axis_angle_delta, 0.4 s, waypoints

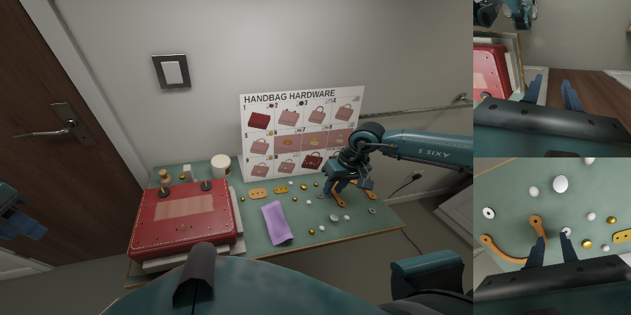R 374 -379 37, -1 0 -100, 7 100 0, 30. L 306 350 173, 1 1 -100, 16 99 1, 39. Base. Head -10 43. Camera 111 -15 481, 72 -13 -68, -18 -98 0

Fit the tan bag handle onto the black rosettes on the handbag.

right position: -0.2 -2.1 -0.5; rotation: -0.96 0.03 -0.28 0.4
left position: 0.0 0.0 0.0
base: 0.0 0.0 0.0
